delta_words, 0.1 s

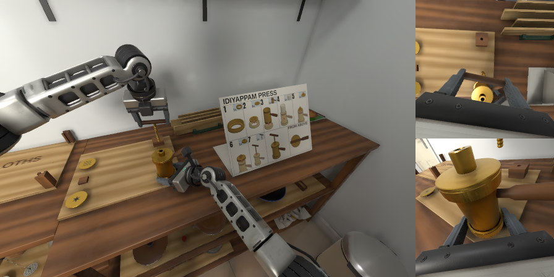R -152 452 382, -81 41 43, 47 0 88, 69. L -183 272 451, -7 94 33, 98 1 18, 79. Base. Camera 480, 0 61 80, 100 0 0

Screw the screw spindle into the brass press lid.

R right 0 close 10 L right 17 up 22 near 42 cw 4 close 10 B500500500
